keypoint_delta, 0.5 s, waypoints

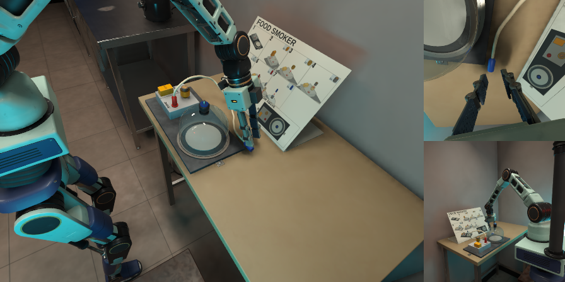R 150 526 503, 31 93 -21, 56 0 83, 34. Base. Camera 586, 3 74 67, 100 -4 0

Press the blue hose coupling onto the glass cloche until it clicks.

R502533500500499500500499500 B500500500
